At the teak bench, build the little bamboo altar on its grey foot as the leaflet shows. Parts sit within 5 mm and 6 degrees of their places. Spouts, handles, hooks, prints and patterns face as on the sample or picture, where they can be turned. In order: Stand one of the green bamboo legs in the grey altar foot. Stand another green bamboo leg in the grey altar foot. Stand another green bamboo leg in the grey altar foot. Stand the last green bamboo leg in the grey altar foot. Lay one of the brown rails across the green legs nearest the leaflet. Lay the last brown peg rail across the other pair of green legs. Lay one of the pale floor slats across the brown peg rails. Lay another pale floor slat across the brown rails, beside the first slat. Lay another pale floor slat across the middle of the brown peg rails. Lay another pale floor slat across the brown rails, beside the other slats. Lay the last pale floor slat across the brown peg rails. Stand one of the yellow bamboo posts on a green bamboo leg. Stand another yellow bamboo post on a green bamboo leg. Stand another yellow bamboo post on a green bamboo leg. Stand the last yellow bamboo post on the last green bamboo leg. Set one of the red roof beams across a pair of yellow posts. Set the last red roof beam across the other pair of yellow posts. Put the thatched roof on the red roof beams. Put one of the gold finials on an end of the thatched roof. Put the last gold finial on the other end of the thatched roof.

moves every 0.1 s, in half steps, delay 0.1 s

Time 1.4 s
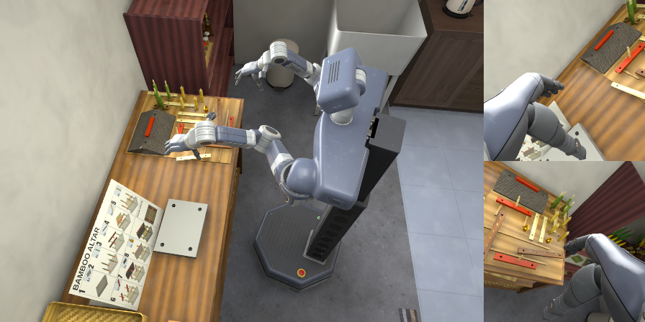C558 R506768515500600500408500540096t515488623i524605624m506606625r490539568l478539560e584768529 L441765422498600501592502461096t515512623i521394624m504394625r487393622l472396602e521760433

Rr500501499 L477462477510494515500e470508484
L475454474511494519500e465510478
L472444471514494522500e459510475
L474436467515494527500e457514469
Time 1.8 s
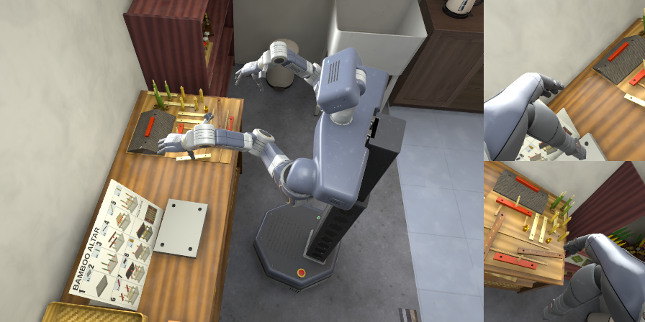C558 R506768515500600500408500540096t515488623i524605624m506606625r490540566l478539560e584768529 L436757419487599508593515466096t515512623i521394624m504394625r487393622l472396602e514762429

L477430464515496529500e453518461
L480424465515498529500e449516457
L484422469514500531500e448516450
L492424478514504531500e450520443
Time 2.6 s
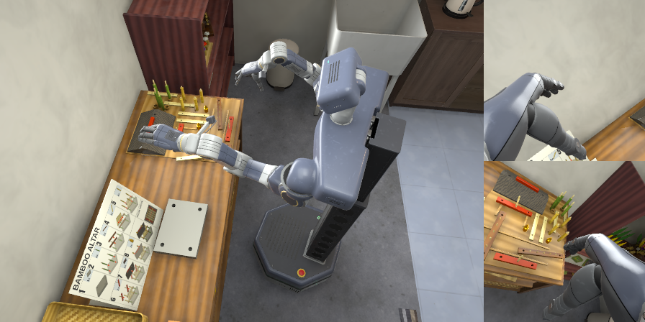C558 R506768515500600500408500539096t515488623i524605624m506606625r490540566l478539560e584768529 L427726410451582528577556471096t515512623i521394624m504394625r487393622l472396602e492768408

L501464467492516518500e457504415
L499470456486514518500e459498411
L500474452482514516500e465496406
L505482451481514514500e473494399
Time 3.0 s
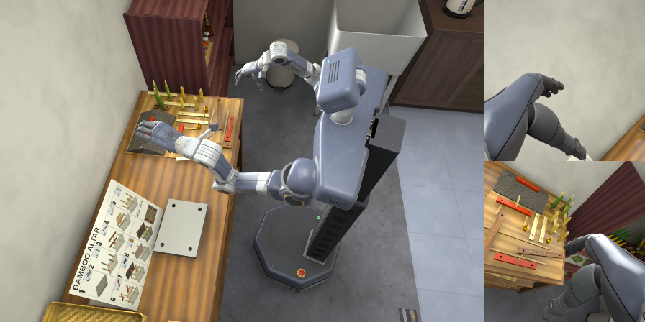C558 R506768515500600500408500539096t515488623i524605624m506606625r490540566l478539560e584768529 L427718405443577530564564458096t515512623i521394624m504394625r487393622l472396602e482769390

L509490450479514510500e481496397
L511498448480514507500e490496394
L515506447479514503500e500494394
L519514446479514500500e510494393
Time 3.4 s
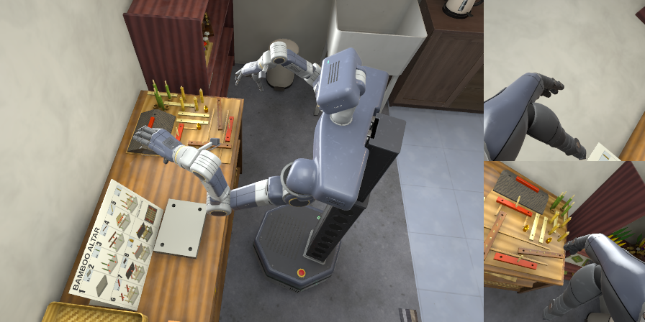C558 R506768515500600500408500539096t515488623i524605624m506606625r490540566l478539560e584768529 L427716394439576524554562442096t515512623i521394624m504394625r487393622l472396602e477768368

L522520443479512497500e518494394
L527526442481512493500e527494397
L529530442482514489500e535492400
L532534443484512488500e545492405
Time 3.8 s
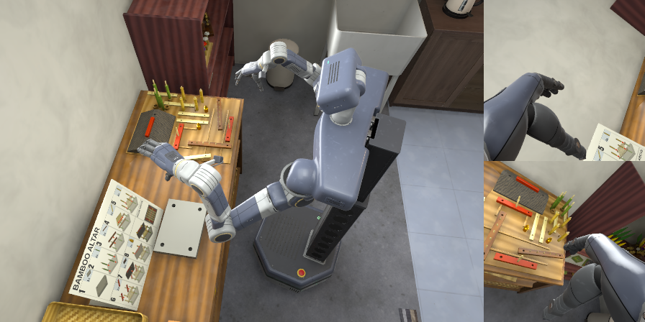C558 R506768515500600500408500539096t515488623i524605624m506606625r490540566l478539560e584768529 L431721382443580517549550428096t515512623i521394624m504394625r487393622l472396602e480767345

L538536443487510485500e550494411
L542536442488510484500e555492417
L545536445490510482500e559492425
L546534446494510481500e564492433
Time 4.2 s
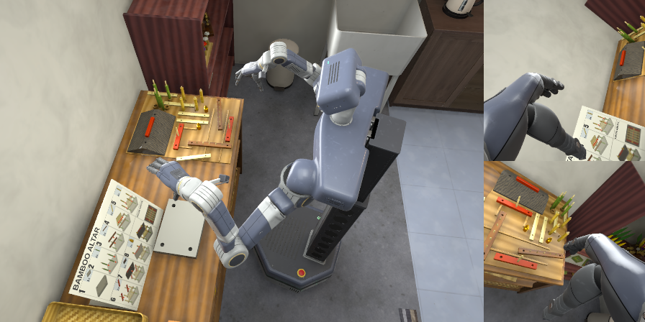C558 R506768515500600500408500540096t515488623i524605624m506606625r490540566l478539560e584768529 L439729369453587512547536419096t515512623i521394624m504394625r487393622l472396602e490765324

L549532449497508481500e565492441
L550530454500508482500e566492448
L551526458501506480500e564492455
L549522459503504482500e562492462
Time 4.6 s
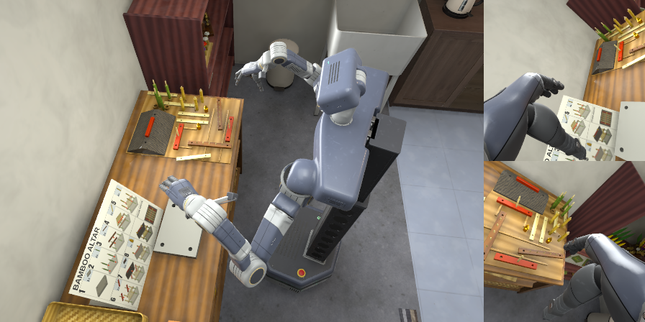C558 R506768514500600500408500539096t515488623i524605624m506606625r490540566l478539560e584768529 L449737358466593511546527415096t515512623i521394624m504394625r487393622l472396602e504764310

L548520463504504483500e560494466
L545518469505504485500e557494471
L541514474505504488500e552494478
L540510479506502489500e545492485
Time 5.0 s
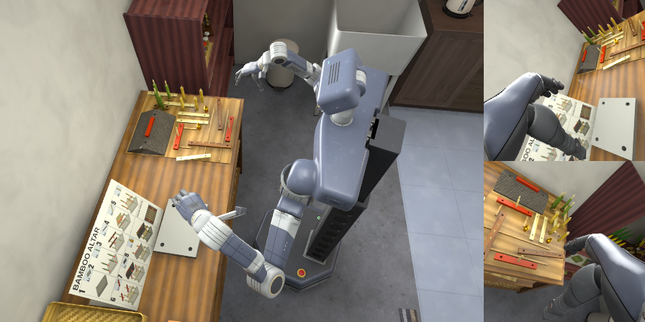C558 R506768515500600500408500540096t515488623i524605624m506606625r490540566l478539560e584768529 L459742349478596515546523414096t515512623i521394624m504394625r487393622l472396602e517763302

L537508481506502489500e542496487
L531506484506502492500e535496491
L524504487505500493500e527496492
L519504491503500495500e522496494
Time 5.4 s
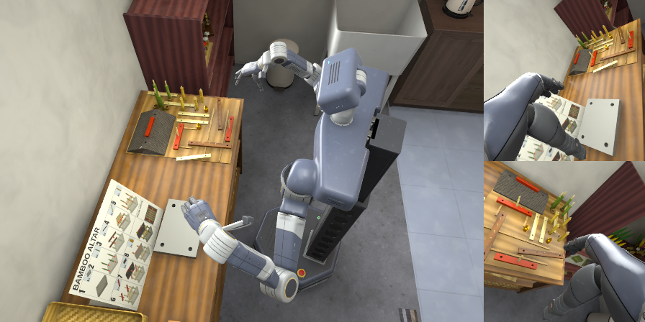C558 R506768514500600500408500539096t515488623i524605624m506606625r490540566l478539560e584768529 L467744345486597519546524415096t515512623i521394624m504394625r487393622l472396602e526762299

L513502494e513498497
L509500498502500499500e507498499
hold
hold
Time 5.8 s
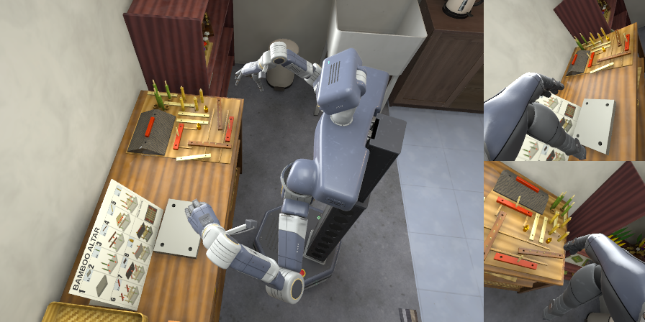C558 R506768515500600500408500540096t515488623i524605624m506606625r490540566l478539560e584768529 L470744344488597521547524415096t515512623i521394624m504394625r487393622l472396602e530761298

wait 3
L504498499
hold
L504498499
hold
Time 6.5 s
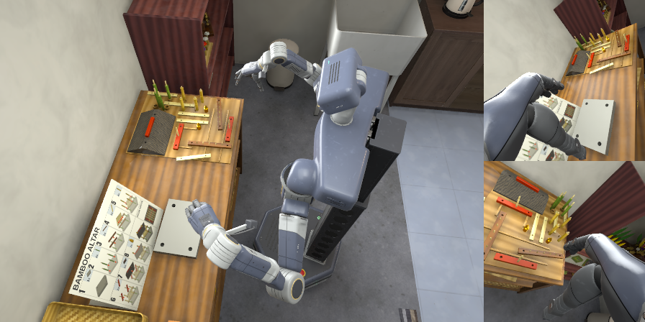C558 R506768515500600500408500540096t515488623i524605624m506606625r490540566l478539560e584768529 L470744343488597521547524415096t515512623i521394624m504394625r487393622l472396602e530761298

hold
B500500501
B500498506
B501496514
L504498502 B502493524
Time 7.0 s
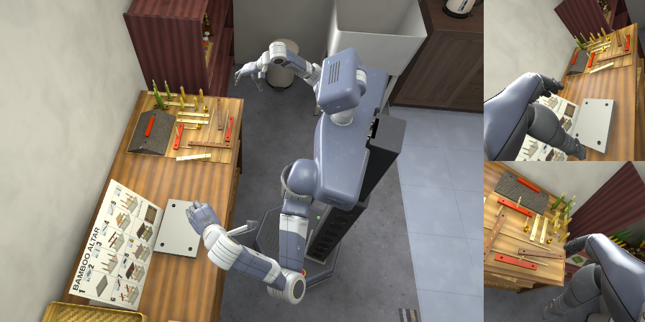C558 R505768514500600500408500538096t515488623i524605624m506606625r490540566l478539560e583768529 L471744342488597521548524416096t515512623i521394624m504394625r487393622l472396602e531761298

B503490534
R501500502 B503488543
B504486551
B505484558
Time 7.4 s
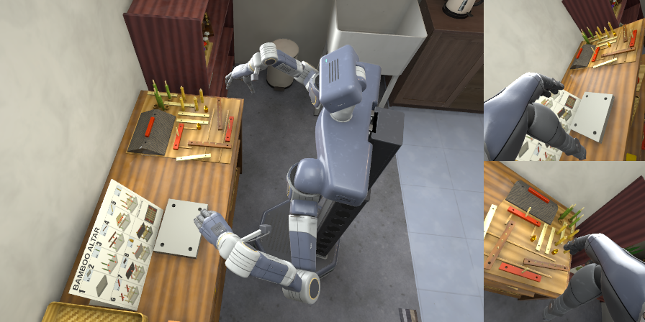C558 R494768509500600500404500528096t515488623i524605624m506606625r490540566l478539560e572768533 L479744335486597519557524421096t515512623i521394624m504394625r487393622l472396602e542761298

B506482564
B506480570
B506479574
B507478577
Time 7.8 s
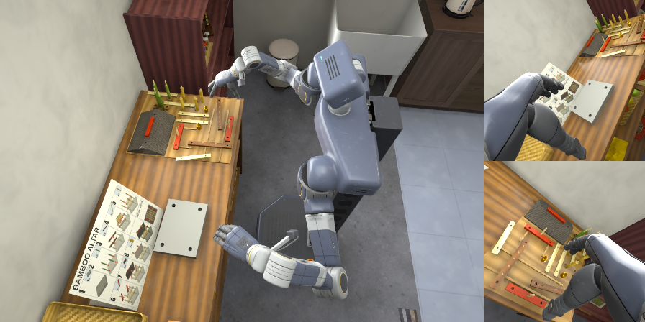C558 R476768498500600500400500508096t515488623i524605624m506606625r490540566l478539560e548768537 L496744324482597516572524435096t515512623i521394624m504394625r487393622l472396602e564761300

B507478579
B507478581
B507478581
B507478579
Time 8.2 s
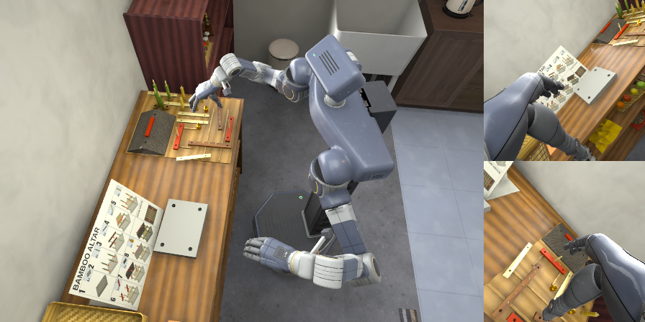C558 R457768480500600500401500484096t515488623i524605624m506606625r490540566l478539560e519768535 L519744317479597512585524454096t515512623i521394624m504394625r487393622l472396602e591761309

B507479575
B506480571
B506481567
B505483561
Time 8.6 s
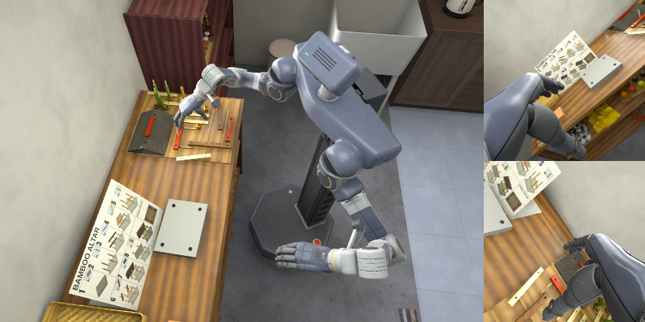C558 R445768460500600500407500462096t515488623i524605624m506606625r490540566l478539560e492768527 L541744314477597507594524474096t515512623i521394624m504394625r487393622l472396602e614761323

B505485554
B504487546
B503489537
B502492528
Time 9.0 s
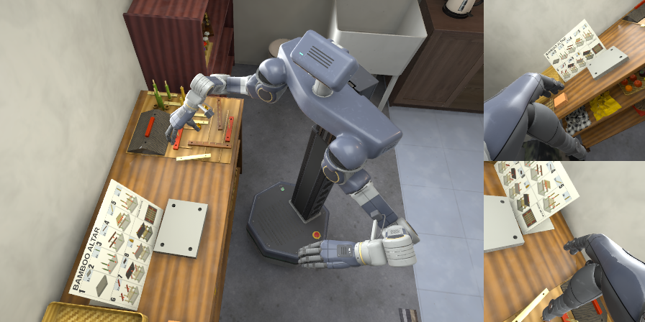C558 R438768444500600500414500448096t515488623i524605624m506606625r490540566l478539560e473768517 L557744315476597503596524489096t515512623i521394624m504394625r487393622l472396602e628761337

B501495518
B500498509
hold
hold
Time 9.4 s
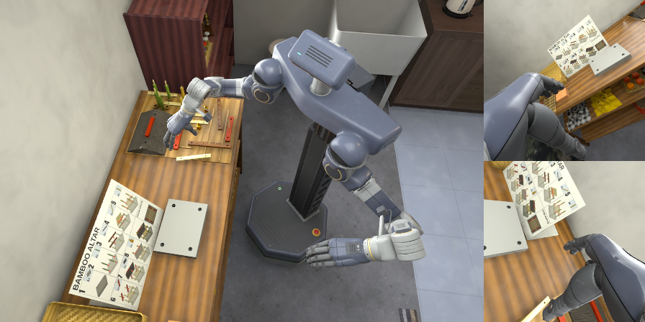C558 R437768439500600500417500444096t515488623i524605624m506606625r490540566l478539560e467768513 L561744316476597502597524494096t515512623i521394624m504394625r487393622l472396602e632761342

hold
hold
R500490503e494486505
R499476508t500504501i500493501m500496500e491470514
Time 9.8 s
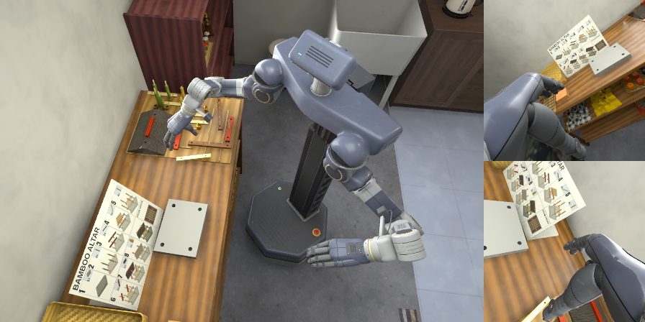C558 R437768439500600500417500444096t515488623i524605624m506606625r490540566l478539560e467768513 L561744316476597502597524493096t515512623i521394624m504394625r487393622l472396602e632761342

R491462532500504500500t500512501i500485501m500488500e497446542
R480456560500506500500t500511501i500486501m500488500e515434572
R472466586500508500500t500513500i500489500m500488500e535460573
R466484601500510500500t500512500i500489500m500488500e550498560
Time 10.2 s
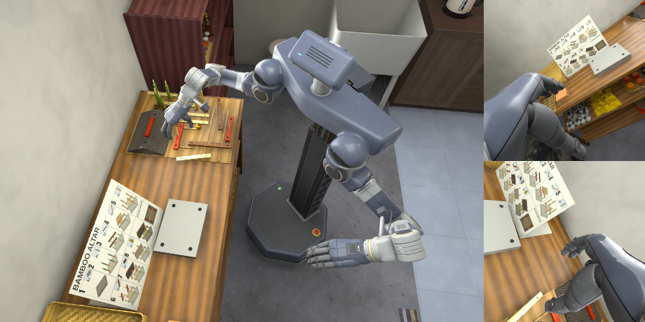C558 R434760448500600501415500447079t515499624i524591626m506595625r490540566l478539560e468757521 L561744316476597502597524493096t515512623i521394624m504394625r487393622l472396602e632761342

R463498607499510498500t500513500i500489500m500488500e556518549
R463504607500510500500t500513500i500489500m500488500e557522543
R463510604500510500500t500512500i500488500m500488500e553522533
R463514604500510500500t500510500i500488500m500488500e551522527
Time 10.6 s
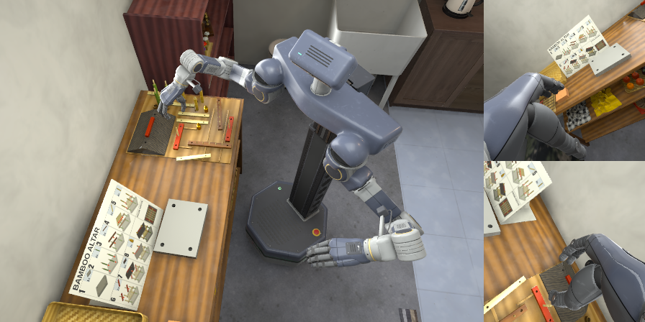C558 R427760471500600500412500453050t515514624i524578626m506581625r490540566l478539560e480759532 L561744316476597502597524493096t515512623i521394624m504394625r487393622l472396602e632761342

R463516604501510502500t500509500i500489500m500488500e544522520
R466520604501512502500t500509500i500494500m500495500e536526511
R465522603500512500500t500504500i500497500m500495500
R465524603500512500500t500503500m500496500
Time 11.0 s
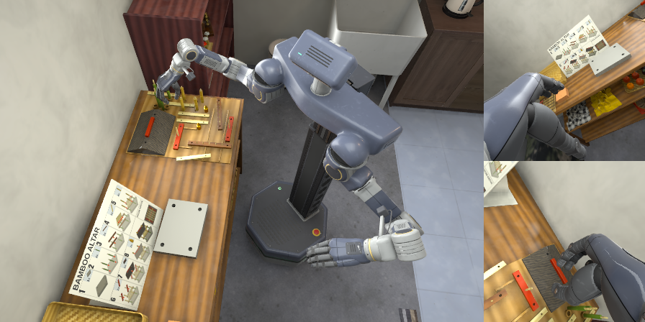C558 R420764494500600500408500461027t515525624i524566626m506569625r490540566l478539560e490764536 L561744316476597502597524493096t515512623i521394624m504394625r487393622l472396602e632761342

R465526603501512502500i500498499m500498499
R466530601501512502500t500507499i500496499m500497499r500500499l501500499e525504510
R465532600500512500500t500502500i500499500m500499500r500499500l501500500e517502507
R465532600500512500500t500506499i500498500m500497500r500500499l500500499e499512493
